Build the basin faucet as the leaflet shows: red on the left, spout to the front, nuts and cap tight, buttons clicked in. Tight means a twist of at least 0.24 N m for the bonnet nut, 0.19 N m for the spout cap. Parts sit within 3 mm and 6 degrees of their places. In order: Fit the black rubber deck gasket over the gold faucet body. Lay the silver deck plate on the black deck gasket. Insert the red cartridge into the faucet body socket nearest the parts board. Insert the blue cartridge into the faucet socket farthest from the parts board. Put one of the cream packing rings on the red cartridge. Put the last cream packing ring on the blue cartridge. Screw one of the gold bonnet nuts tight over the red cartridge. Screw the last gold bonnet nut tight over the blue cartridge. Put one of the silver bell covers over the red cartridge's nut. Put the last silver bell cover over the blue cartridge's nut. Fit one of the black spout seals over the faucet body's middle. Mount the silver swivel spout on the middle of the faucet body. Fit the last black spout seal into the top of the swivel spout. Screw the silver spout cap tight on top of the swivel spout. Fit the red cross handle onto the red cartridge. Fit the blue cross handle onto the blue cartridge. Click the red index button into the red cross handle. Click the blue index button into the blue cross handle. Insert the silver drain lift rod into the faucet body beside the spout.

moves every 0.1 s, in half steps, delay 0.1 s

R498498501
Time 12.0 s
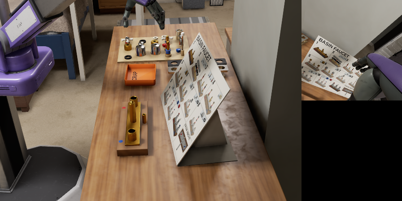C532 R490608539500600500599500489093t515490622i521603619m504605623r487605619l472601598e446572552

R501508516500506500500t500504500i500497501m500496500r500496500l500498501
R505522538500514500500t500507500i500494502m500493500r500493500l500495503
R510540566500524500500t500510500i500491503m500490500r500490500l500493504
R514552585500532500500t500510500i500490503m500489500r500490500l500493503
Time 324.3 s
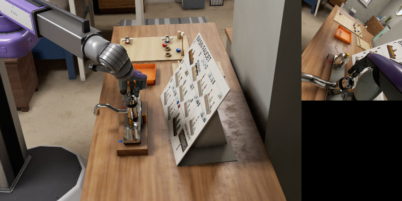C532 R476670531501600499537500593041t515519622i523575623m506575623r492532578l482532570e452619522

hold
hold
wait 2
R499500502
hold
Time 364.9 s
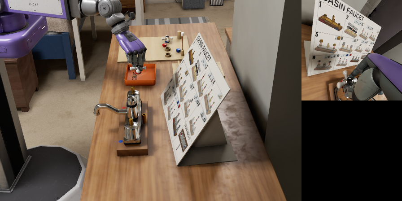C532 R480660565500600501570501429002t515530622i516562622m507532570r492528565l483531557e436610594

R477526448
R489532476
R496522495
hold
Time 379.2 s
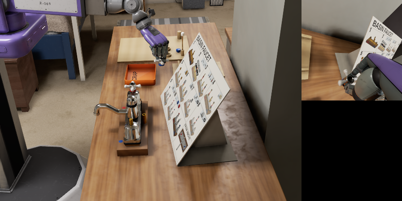C532 R502668597501600501575500434000t515536622i515568623m507533570r492528565l483531557e453617619

R482486385
R480486385500502500500
R478486386
R476486386
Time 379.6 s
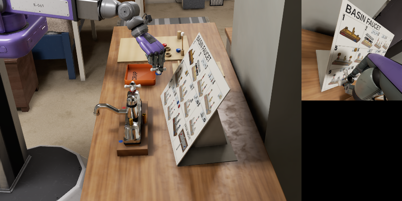C532 R498666574501600502574500433000t515536622i515568623m507533570r492528565l483531557e451615600

R474486387498502499500
R470484386
R468484388499504498500
R465486389
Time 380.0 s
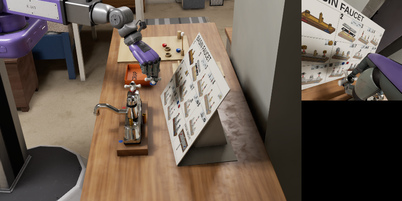C532 R493663551502600501573499432000t515536622i515568623m507533570r492528565l483531557e447613581

R460486389
R457486392
R455484392500502500500
R455486394
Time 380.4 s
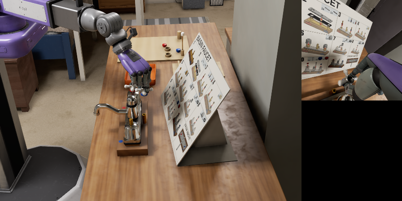C532 R485661529502600502573499431000t515536622i515568623m507533570r492528565l483531557e442611562

R457492398498504501500
R459504408
R470520432
R483532461
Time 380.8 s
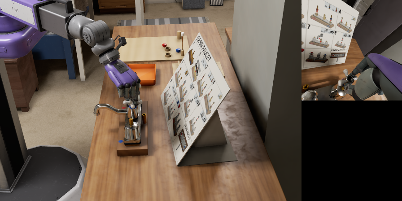C532 R477661509502600502571500430000t515536622i515568623m507533570r492528565l483531557e436610544

R492530488
R498514499
hold
hold
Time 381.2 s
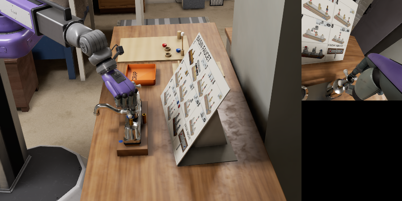C532 R475665505502600501571499430000t515536622i515568623m507533570r492528565l483531557e435615540

hold
hold
R499498504t501517493l501500500
hold
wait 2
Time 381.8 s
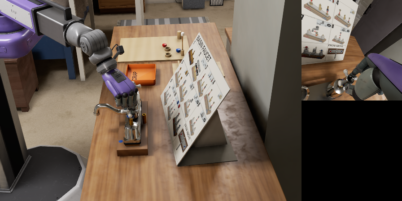C532 R476665506502600501571499430000t515536622i515567623m507533570r492528564l483531556e435615540

R498504501503504495500
R496508499502508493500
R496512499503506495500
R498512501
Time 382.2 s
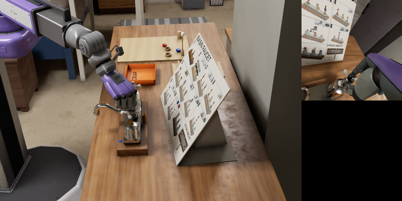C532 R475667506505600502569498428000t515536622i515567623m507533570r492528564l483531556e434616540

R500512500
R500510500
R499506502
hold
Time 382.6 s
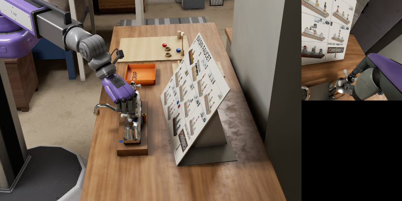C532 R475669506505600503569499427000t515536622i515567623m507533570r492528564l483531556e434618540

hold
R498498501
hold
hold
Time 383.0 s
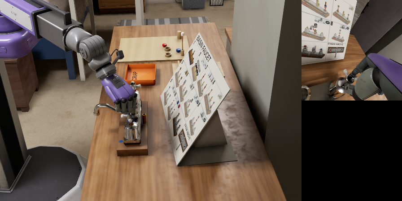C532 R475670506505600503569498428000t515536622i515568623m507533570r492528564l483531556e434619540

R499502502
R499508502
R499510502
R499510502
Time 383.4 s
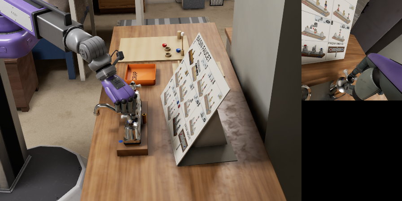C532 R475671506505600503569498427000t515536622i515568623m507533570r492528564l483531556e434619540

hold
hold
hold
R498500501500502500500t501509497i501490498
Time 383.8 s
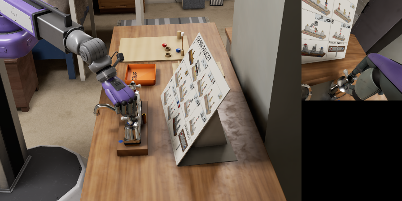C532 R475672506505600503569498427000t514536622i515568623m507533570r492528564l483531556e434621540

Rt501500500i500499500r500500501
Rt500499500i500501500r500500501
R499496502500498500500r500500499
R498484501t500499500i501500500r500500499
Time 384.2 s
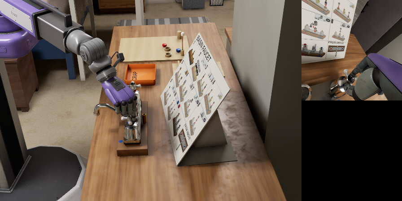C532 R475672506505600503568498427002t515535622i515570623m507533570r492528565l483531556e434621541

R498472501t500499500i500501500
R498468501t500495500i500504500m500500501r500500501l500500501
R501472502t500490500i499505500m500502505r499501506l499500505
R500482500i500503500m499501510
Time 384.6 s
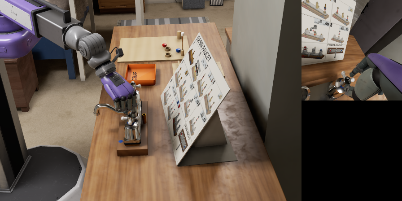C532 R475667506505600503569498428006t515531622i515572623m507533571r492528566l483531557e434617541

Ri500499500m499500509r499502509l500501509
R498498501m499502509l500500505
Ri500497500m500502507r500502504l500500506
Rm500501503r500501503l500500504
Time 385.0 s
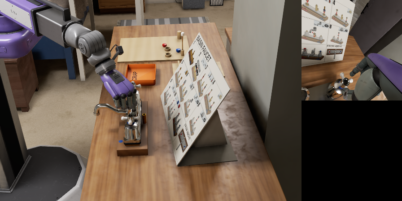C532 R475666506505600503569498428015t514524622i515573623m506535582r491530575l482531565e434616540

R500488508m500501503l500501505
R504468522500498500500l500501502
R512462549498494501500l500501502
R519474582498492501500
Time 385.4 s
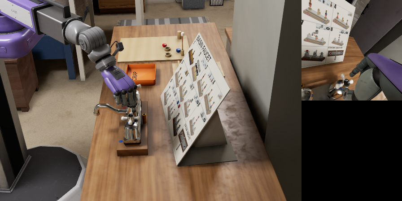C532 R476662509505600503570498428015t514524622i515571623m506536586r491531578l482532569e434614542

R523494604500490500500
R526506613500488500500
R525512611500486500500
R525514611500488500500
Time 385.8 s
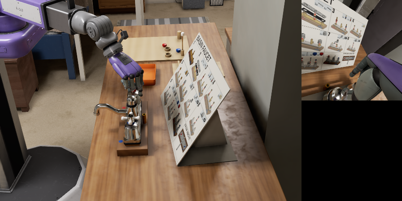C532 R481661529505600502575497434015t514524622i515571623m506536587r491531578l482532570e436612558

R523514610500488500500
R525512609500488500500
R525512611501488502500
R525514611501488502500
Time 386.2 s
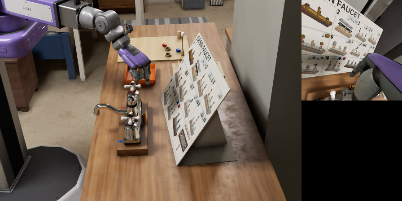C532 R486664551504600501580497440015t514524622i515571623m506536587r491531578l482532570e438614576

R523514612500488500500
R523514612500486500500
R521514612502486499500
R521512610502488499500
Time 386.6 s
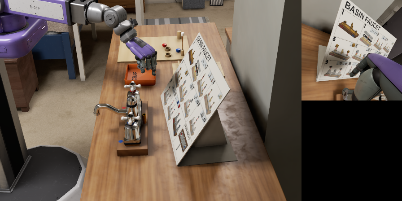C532 R491667574503600501585497447015t514524622i515571623m506536587r491531578l482532570e440616593

R521512610500488500500
R521512610501488502500
R519514611501488502500
R517514612502488499500
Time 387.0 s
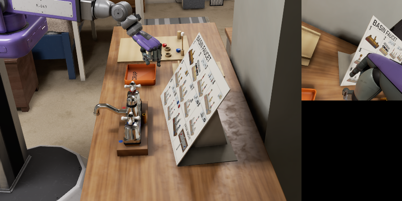C532 R495670597503600501589498454015t514524622i515571623m506536587r491531578l482532570e443619610

R518514613502486499500
R517512612502486499500
R517512610501488502500
R515514610501488502500
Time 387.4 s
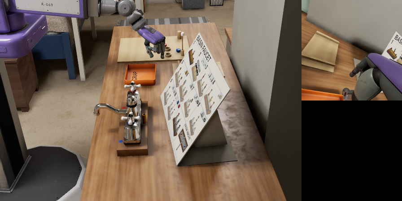C532 R499673620503600500593498462015t514524622i515571623m506536587r491531578l482532570e445621626

R513514613500488500500
R513514613502488499500
R513512613502488499500
R513512611501488502500
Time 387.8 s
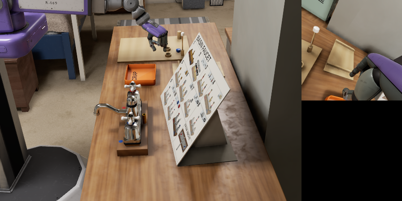C532 R502676642502600500595498470015t514524622i515571623m506536587r491531578l482532570e448623643

R511512611501488502500
R511512611502488501500
R508512610502488499500
R509512612502486499500
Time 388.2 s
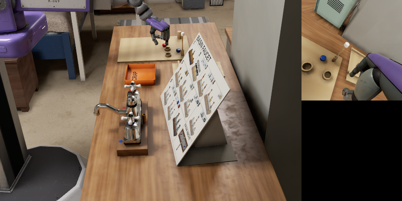C532 R505679665501600500597499478015t514524622i515571623m506536587r491531578l482532570e452625660

R511514611500486500500
R511514613501488502500
R511518605501490502500
R509528591502490499500
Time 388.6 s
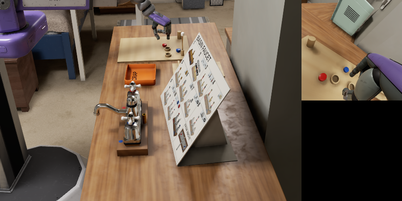C532 R507682689500600499599500486015t514524622i515571623m506536587r491531578l482532570e455628678

R506538565502492499500
R502540535
R499530511
R500514500
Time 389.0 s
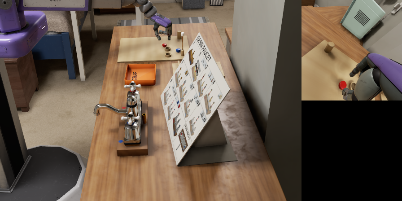C532 R508690700500600499600500490015t514524622i515571623m506536587r491531578l482532570e458634689

hold
hold
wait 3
R496498495
hold
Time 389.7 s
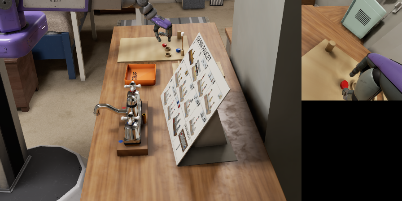C532 R508691700500600500600500490015t514524622i515571623m506536587r491531578l482532570e458636689

hold
hold
R499512498
R499524498
R499530498
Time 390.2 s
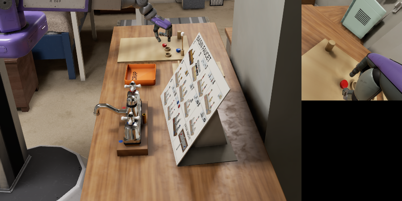C532 R508692700500600500600500490015t514524622i515571623m506536587r491531578l482532570e457637688

R498522499
R498514499
hold
hold
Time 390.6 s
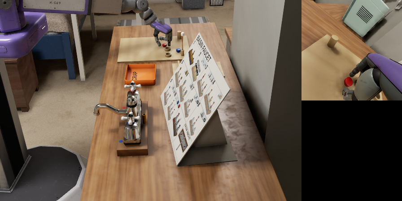C532 R508697700500600500600500490015t514524622i515571623m506536587r491531578l482532570e458641688

hold
Rt500504500i500493499
R499498498500502500500t501505500i501492499
R499498498500500500500t501505500
Rt500505500i500499500
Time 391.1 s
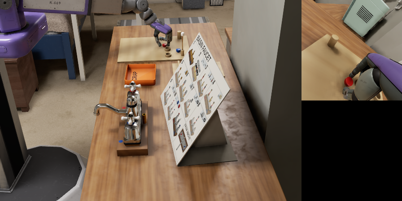C532 R508697700500600500599500490009t515527622i515565622m506536587r491531578l482532570e458641689

Rt500505500
Rt500502499i500502500
Rt501506498i501495499m500499498r500500497l500500499
Rt501510496i502488497m500498496r500499496l501499497
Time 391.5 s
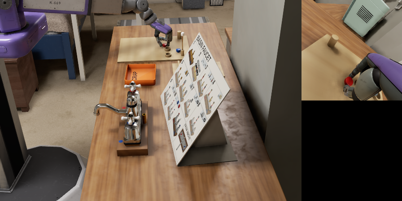C532 R508697700500600500600500490005t515531622i515566623m506536587r491531578l482532570e458641688

Rt501512496i502486497m500498496r500499496l502499496
Rm500498496r500499496l502500496
Rm500498496r500499496l502500496
Rt501513496m500499496r500499496l501499496
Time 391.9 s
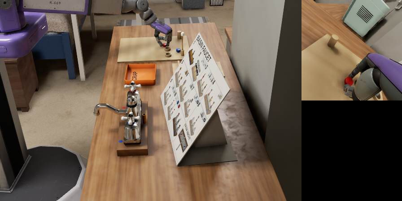C532 R508697700500600500600500490002t515532621i516564622m506534582r492530575l483531566e458641688

Rm501499496r500499496l501499496
R498494499m501499496r500499496l500499496
R498482499m500499496r500499496
R499470498i502487497m500499496r500499496l500500498
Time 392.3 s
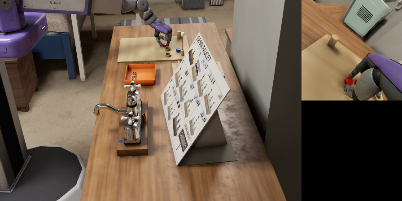C532 R508697700500600500600500490001t515532622i516564622m507532577r492529570l484530560e458641688

R499468498t502512496m500499496r500500496l500501499
R499472498
R498482499m500500497r500500497l500501499
hold
